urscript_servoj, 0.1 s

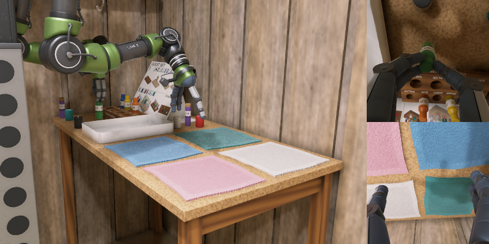R joints -2 -15 118 -40 -93 -90, 399 -280 948, 17 0 -98, 0 100 0, 126, tips 0 -75 146, 12 74 147, -12 74 147. L joints 0 -23 120 -40 -94 -95, 313 291 923, 0 0 -100, 3 100 0, 12, tips 0 15 145, 12 -14 146, -12 -15 146. Torso joints 763. Base. Camera -261 -1185 1167, 56 80 -22, 82 -58 1
servoj([-0.0395, -0.2693, 2.0510, -0.7056, -1.6218, -1.5653]) # right
rq_move(0) # right
set_thumb([0.000, -0.075, 0.146]) # right
set_index([0.012, 0.074, 0.147]) # right
set_middle([-0.012, 0.074, 0.147]) # right
servoj([-0.0055, -0.4057, 2.0870, -0.7037, -1.6396, -1.6654]) # left
rq_move(232) # left
set_thumb([0.000, 0.015, 0.145]) # left
set_index([0.012, -0.014, 0.146]) # left
set_middle([-0.012, -0.015, 0.146]) # left
set_torso([0.763])
set_base([0.000, 0.000, 0.0000])

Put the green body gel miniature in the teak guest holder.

servoj([0.0209, -0.3657, 2.1366, -0.6973, -1.6419, -1.8032]) # left
rq_move(255) # left
set_thumb([0.000, 0.003, 0.140]) # left
set_index([0.012, -0.005, 0.143]) # left
set_middle([-0.012, -0.005, 0.142]) # left
set_base([0.000, 0.000, 0.0001])
